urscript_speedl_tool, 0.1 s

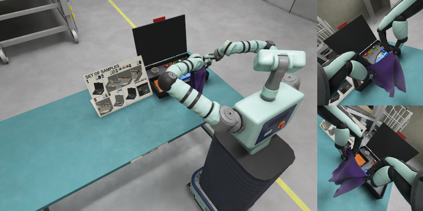R 296 896 1122, -15 98 -14, -68 0 73, 0, tips 13 35 103, 17 47 105, 4 46 104. L 224 901 1080, 26 96 10, 33 0 -94, 0, tips 13 -34 104, 17 -45 105, 3 -45 104. Base. Camera 1180, 0 75 66, 100 0 0

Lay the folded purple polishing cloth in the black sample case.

speedl(in_tool([-0.007, 0.002, 0.005, 0.00, 0.00, 0.00]), a=5) # right
rq_move(255) # right
set_thumb([0.000, 0.000, 0.000]) # right
set_index([0.000, 0.000, 0.000]) # right
set_middle([0.000, 0.000, 0.000]) # right
speedl(in_tool([0.003, 0.001, -0.008, -0.03, -0.09, 0.04]), a=5) # left
rq_move(255) # left
set_thumb([0.000, 0.000, 0.000]) # left
set_index([0.000, 0.000, 0.000]) # left
set_middle([0.000, 0.000, 0.000]) # left
set_base([0.000, 0.000, 0.00])
